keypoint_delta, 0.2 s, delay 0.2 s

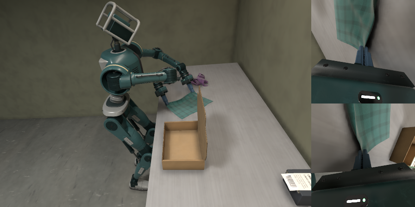R -5 794 1164, 34 80 -50, 45 -60 -66, 2. L 205 797 1311, 35 80 -49, -45 60 66, 2. Base. Camera 828, -6 56 83, 99 11 0

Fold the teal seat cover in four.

R492508511503497497499502503 L492508512503497496498502502 B500500500
